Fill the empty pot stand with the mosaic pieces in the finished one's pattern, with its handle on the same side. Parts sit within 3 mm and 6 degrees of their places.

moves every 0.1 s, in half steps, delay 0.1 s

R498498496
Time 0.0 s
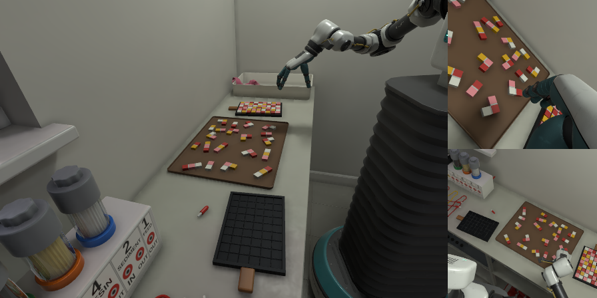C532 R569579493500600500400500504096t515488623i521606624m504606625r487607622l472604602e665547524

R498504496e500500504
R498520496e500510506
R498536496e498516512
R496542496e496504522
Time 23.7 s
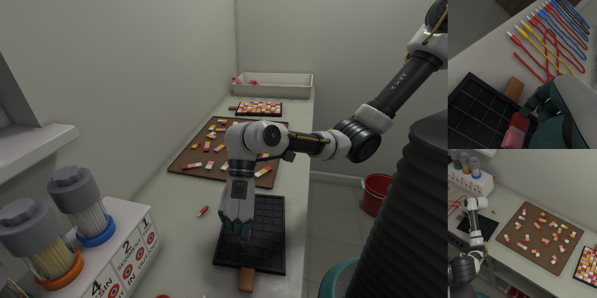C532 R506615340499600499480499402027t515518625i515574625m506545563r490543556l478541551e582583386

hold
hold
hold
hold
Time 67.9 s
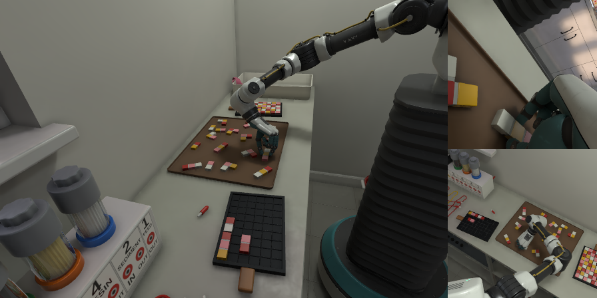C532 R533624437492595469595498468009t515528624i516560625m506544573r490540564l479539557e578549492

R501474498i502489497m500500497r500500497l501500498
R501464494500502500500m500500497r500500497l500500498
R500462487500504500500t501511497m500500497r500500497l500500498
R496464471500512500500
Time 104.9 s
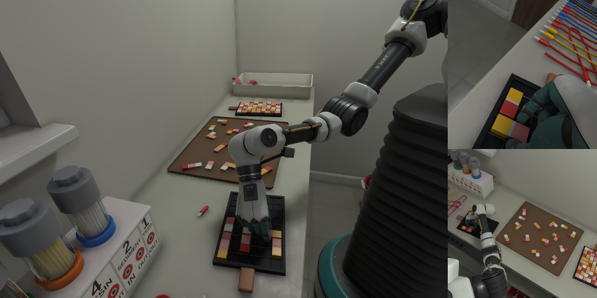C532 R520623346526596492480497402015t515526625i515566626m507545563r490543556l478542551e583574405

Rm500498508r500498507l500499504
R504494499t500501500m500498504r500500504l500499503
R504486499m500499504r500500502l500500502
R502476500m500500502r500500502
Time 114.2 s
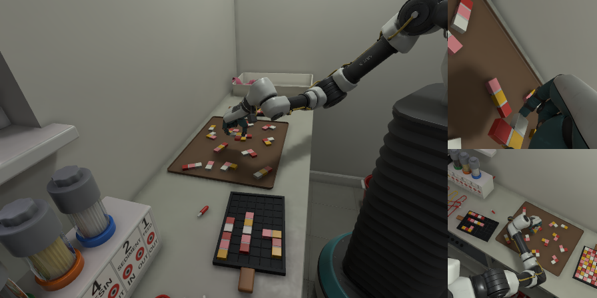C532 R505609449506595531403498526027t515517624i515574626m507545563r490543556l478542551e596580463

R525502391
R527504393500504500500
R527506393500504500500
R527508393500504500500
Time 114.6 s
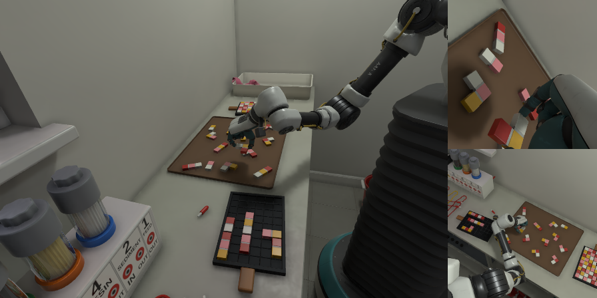C532 R510610427507595531404498529027t515517624i515574626m507545563r490543556l478542551e598589438

R527508395500504500500
R527510393500504500500
R523510402500504500500
R521508420500504500500
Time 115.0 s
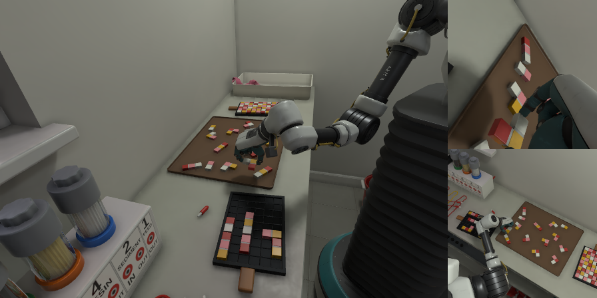C532 R515612403508595530405498532027t515517624i515574626m507545563r490543556l478542551e604589412

R515506442
R512502461
R507500479
hold
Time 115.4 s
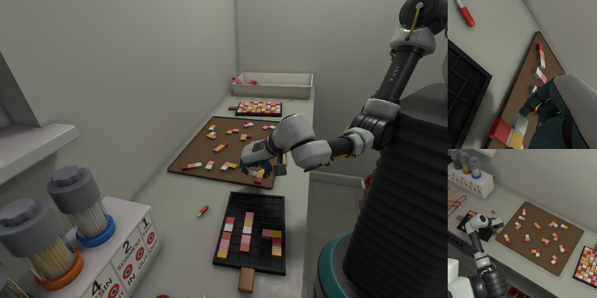C532 R518614393509595531406498534027t515517624i515574626m507545563r490543556l478542551e606588405

hold
hold
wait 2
R502496502
hold
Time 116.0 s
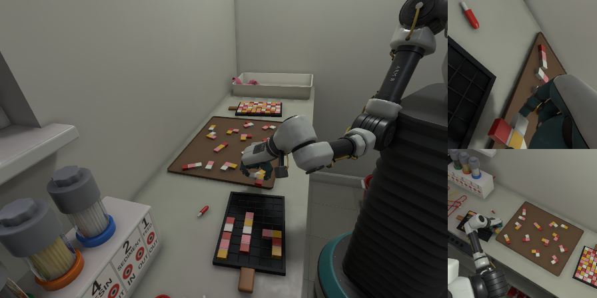C532 R518614392509595530406498533027t515517624i515574626m507545563r490543556l478542551e606588404

hold
hold
B500500501
B499500511
B498499528
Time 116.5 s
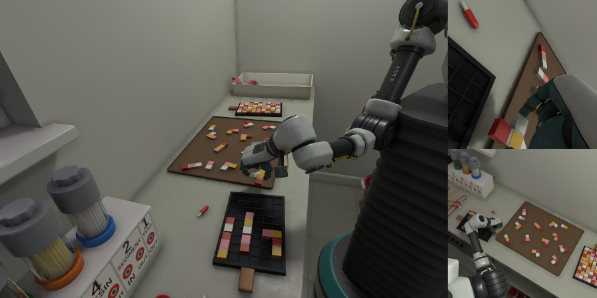C532 R518614392509595530406498533027t515517624i515574626m507545563r490543556l478542551e606588404

B497499543
B497499549
B498499544
B498499529
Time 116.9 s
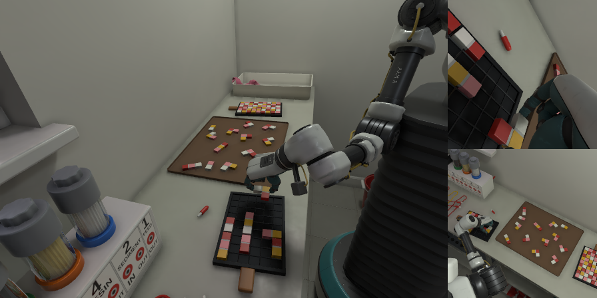C532 R520614374505595531402498521027t515517624i515574626m507545563r490543556l478542551e606588399

hold
hold
hold
hold
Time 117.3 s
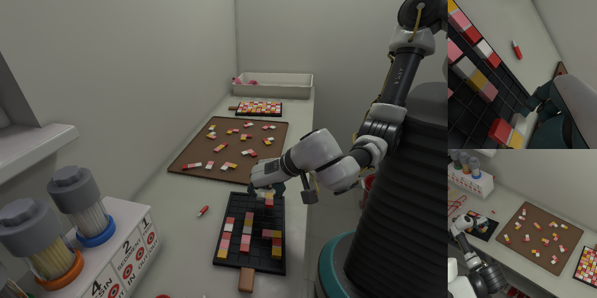C532 R521614370504595531402498518027t515517624i515574626m507545563r490543556l478542551e606588396

hold
R502508501
R502518501498502499500
R503514503
R504504501t500512498
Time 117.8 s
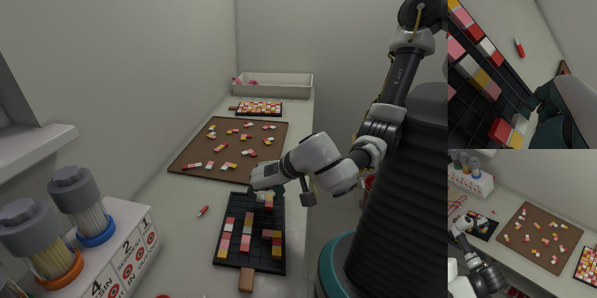C532 R521617370504595531402499518027t515517624i515574626m507545563r490543556l478542551e606588396

hold
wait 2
R502500501
R501506503499502502500
R501512503
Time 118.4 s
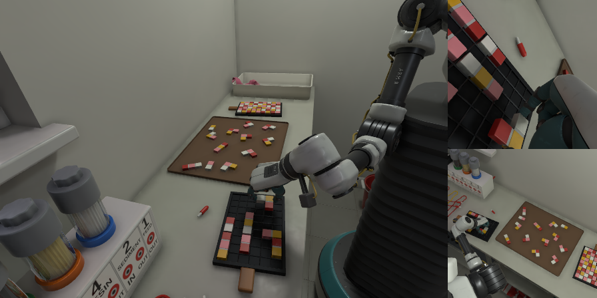C532 R521617370505595531402499518027t515517624i515574626m507545563r490543556l478542551e606588397

R502516501
R503516499
R502512501
R502508501
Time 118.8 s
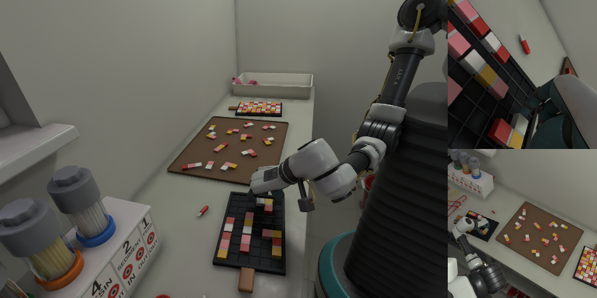C532 R521621370504595530402498519027t515517624i515574626m507545563r490543556l478542551e607589398

R502504501t500509499i501490499
Rt500503500i500497500
Rt500499500i500501500
Rt500497500i500503500
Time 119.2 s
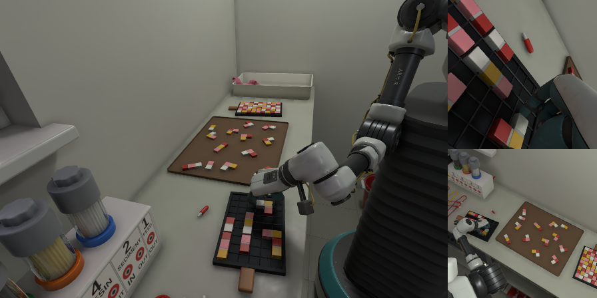C532 R521623370504595530402498519028t515517624i515574626m507545563r490543556l478542551e607589398

Rt500495500i500505500
Rt500495500i500507500m500499505r500500503l501498502
Rt500498500i500504500m500498507r500499504l500499503
Rm500499509r500498507l501498505
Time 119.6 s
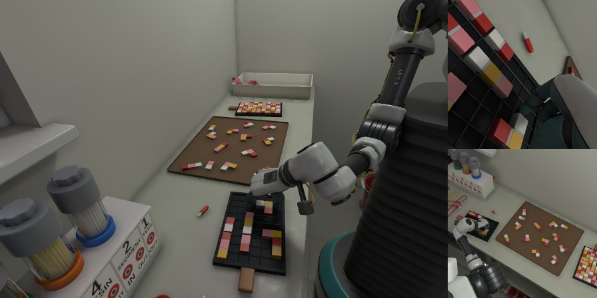C532 R521623370504595530402498519035t515512625i515579626m507544564r490543557l478542551e607589398

Rt500501500l500499503
R503486499m499501504r500500503l501498503
R502476501r500500502l500499503
R501466504r500500502
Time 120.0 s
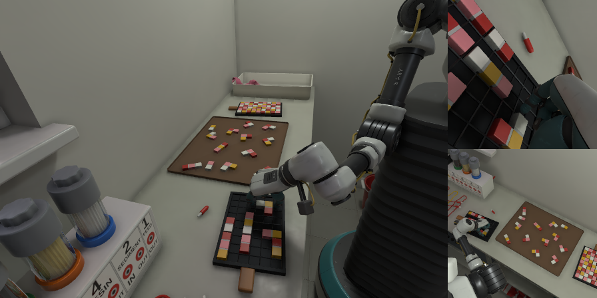C532 R521622370504595530402498519035t515512624i515581626m506543573r490541563l479539556e607589398

R498464512t500506500i500494500m500500501r500499503l500500502
R490470530497502501500t500502500i500498500r500499502
R481480551496506501500t501507499i501493499m500500499r500500499l500501500
R472484577496510501500t500504500i500494500m501500500r499500500l500500501
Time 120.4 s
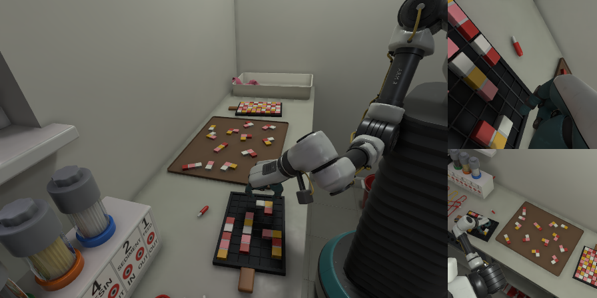C532 R520616373504595530402498520030t515515625i515578626m506544574r490540566l479539559e605589399

R467482594493514502500t500504500m500500501r499500500
R467480605492520504500t500503500i500497500m500500501r500500501
R469480608492522504500t500501500i500497499
R470482608492526504500t500506499i500492498m500500498r500500499l501501499
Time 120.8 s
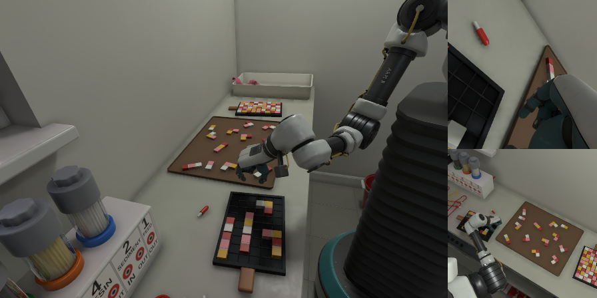C532 R513614390505597525404498529023t515520624i515572626m506544574r490540566l478539560e598590414

R474484609492530504500t500501500i500498500m500500499r500500499l501500500
R476486610494534504500t500505499i500495499m500500499l500500499
R479488609494536504500t500499501i500504501m500500501r500500501l500500501
R482490606494538504500
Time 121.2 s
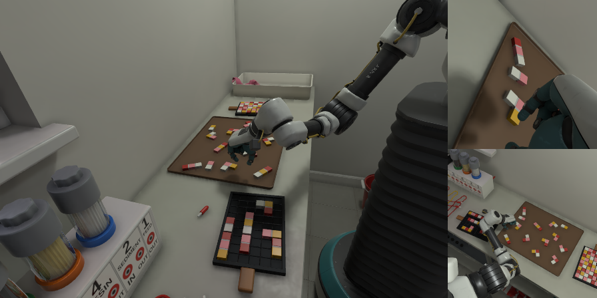C532 R508611412507598518412498548018t515523624i515568625m506543573r490540565l479539559e590587434

R486492601494540504500
R490494594496540505500
R494496589496540505500l500500499
R496498583496538505500
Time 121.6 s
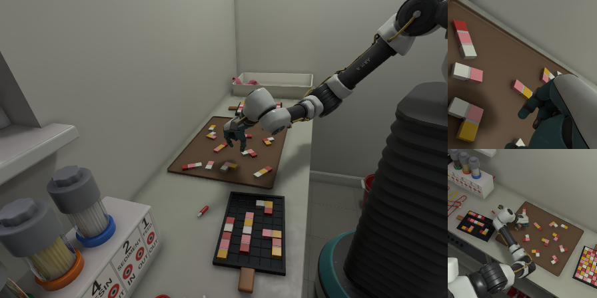C532 R504611432508599512428498570020t515522625i515571626m506543574r490540566l479539560e585579453

R496500581498540506500
R498502577499540504500
R499502571499540504500
R500502570498540506500
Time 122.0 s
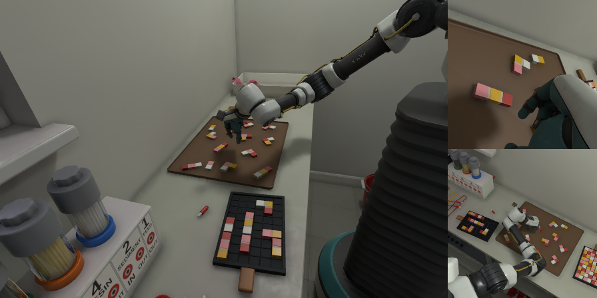C532 R503611449508599508450497587020t515522625i515571626m506543574r490540566l478539559e582570464

R503504568498540506500
R504504565498540506500
R506504563499540504500
R507504561501540504500
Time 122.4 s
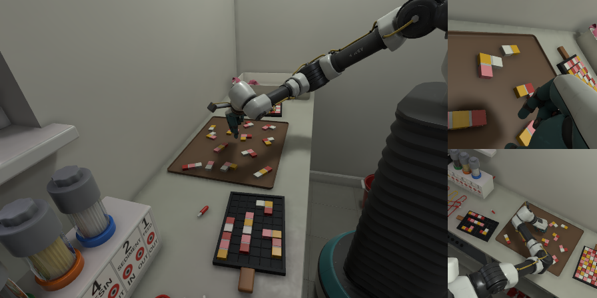C532 R503613462506600504476497597020t515522625i515571626m506543574r490540566l478539559e580563471

R507504561501540504500
R506504557501538504500
R509504556501540504500
R510504554501540504500
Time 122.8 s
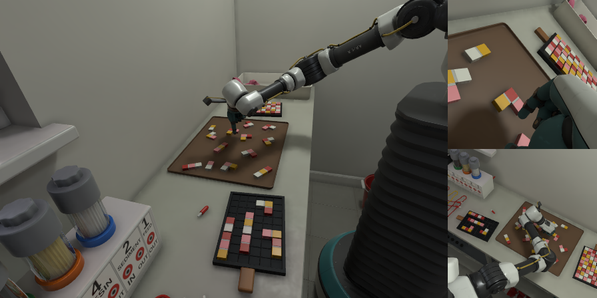C532 R504615475504600503503497600020t515522625i515571626m506543574r490540566l478539559e578558474

R510504552501538503500
R511504544501534503500
R510502535501526503500
R507500523501518503500
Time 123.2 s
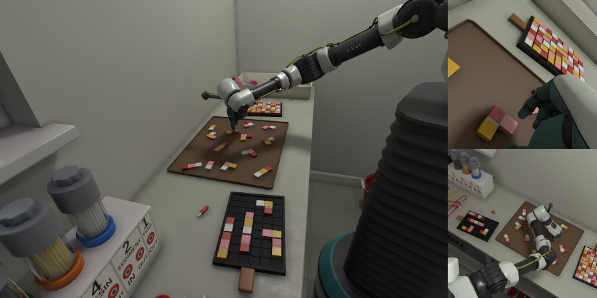C532 R505616485502600502530497596020t515522625i515571626m506543574r490540566l478539559e576557473

R506496515502512501500
hold
hold
hold
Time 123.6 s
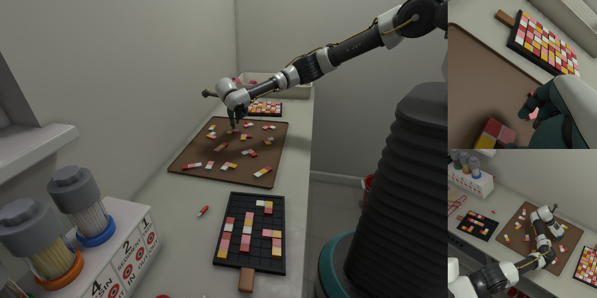C532 R505617489502600503539497592020t515522625i515571626m506543574r490540566l478539559e576557472

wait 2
R503496497
hold
R505496497
hold
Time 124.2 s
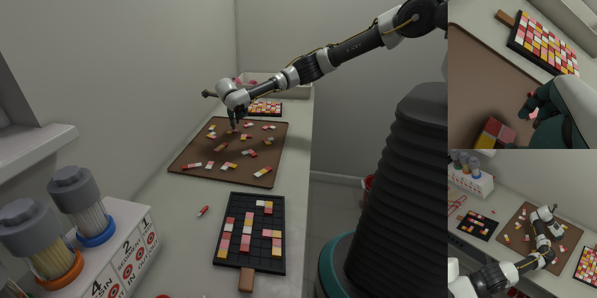C532 R505617488502600503539497592020t515522625i515571626m506543574r490540566l478539559e576557472

hold
hold
R503506499499498502500
R503516499501496503500
R504522499
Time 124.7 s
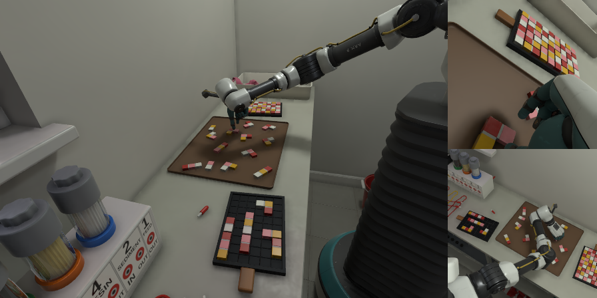C532 R506617488501600503538497592020t515522625i515571626m506543574r490540566l478539559e576557472

R503518497499498502500
R503514499
R503512499
R504508499
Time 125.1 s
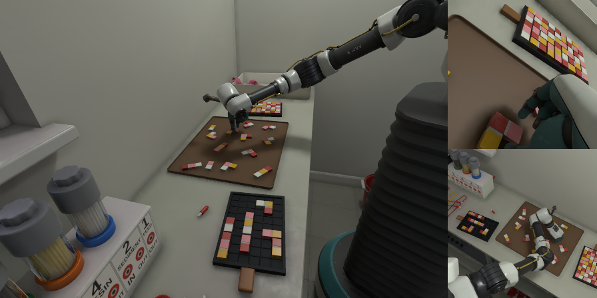C532 R506622488501600503537497593020t515522625i515571626m506543574r490540566l478539559e577560471

R504504499
hold
hold
hold
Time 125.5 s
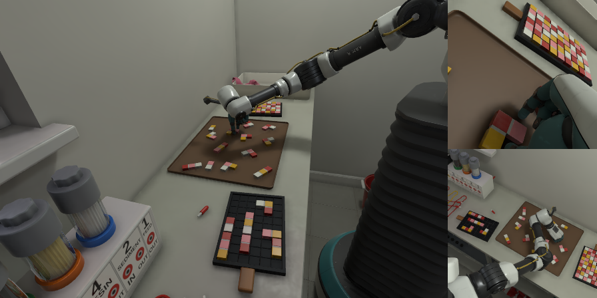C532 R506624488500600502537498593020t515522625i515571626m506543574r490540566l478539559e577561470

Rt500507500i500495500
hold
Rt500506500i500495500
Rt500506500i500494500
Rt500505500i500495500
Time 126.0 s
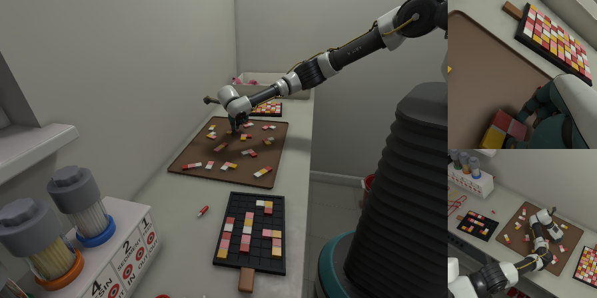C532 R506624488500600502537498593010t515529625i516565626m506543574r490540566l478539559e577561470

Rt500506500i500494500
R503496499t500504499i500496499r500500499
Rt500508497i501492497m500500498r500500498l501500499
Rt501513495i502488495m500500497r500500497l501500497
Ri502488496m500500497r500500497
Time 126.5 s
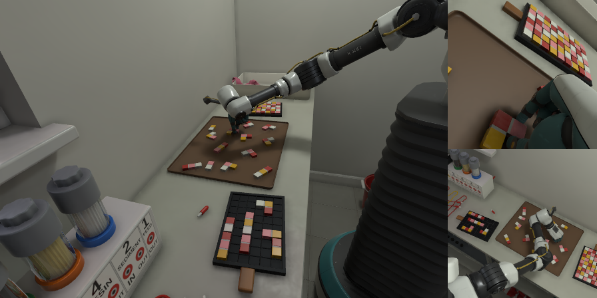C532 R506624488500600502537498593008t515531625i515564626m506544574r490540566l479539559e577561469

Rm500500497r500500497l501500497
Rm500500497r500500497
Rm500500497r500500497l500500498
hold
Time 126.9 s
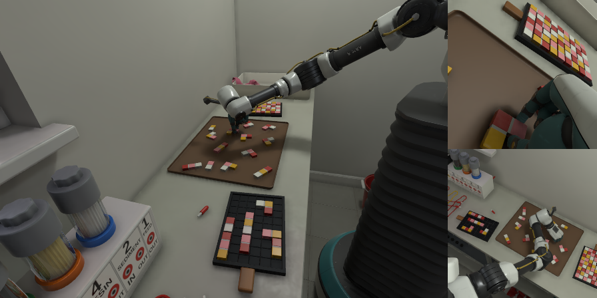C532 R506624488500600502537498593007t515532624i516563625m506544570r490540562l479539556e577561469

Rt501512497m500500497r500501497l500500498
R503494499
R503484499m500500497r500501497l500501498
R503474499
R504464495500498500500m500501498r500501498
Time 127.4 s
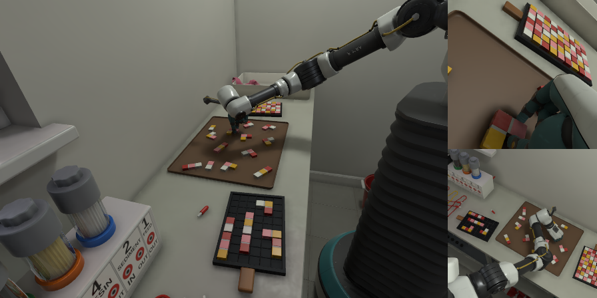C532 R506623488500600502537498593007t515532624i516563625m507544566r490541558l479540553e577561470

R503462491500496500500m500501498l500501499
R503468478500488500500
R501476465500482500500r499501499l500501499
R501484448500472500500
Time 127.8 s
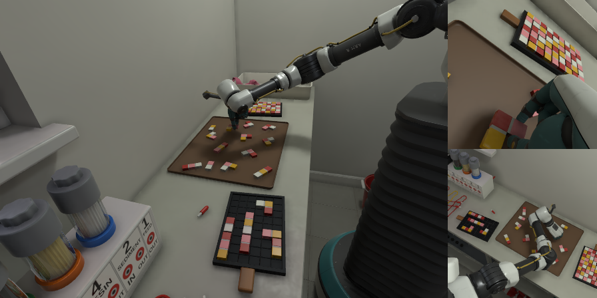C532 R506617486500600503533497594007t515532624i516563625m507545563r490542556l478541551e577556474

R498486436500464500500
R499488428500460500500
R499488428499460502500
R501490429499460502500
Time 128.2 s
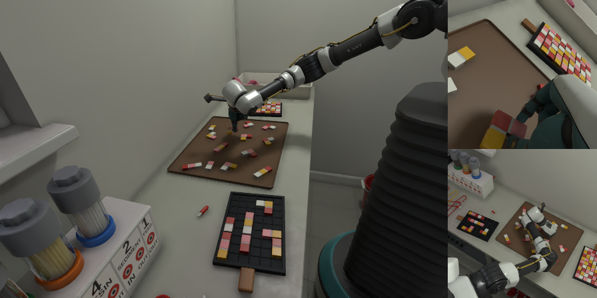C532 R505615475500600503511497599007t515532624i516563625m507545563r490542556l478542551e579557476

R500490430500460500500
R498490430500460500500
R499488428499458502500
R499490428499458502500
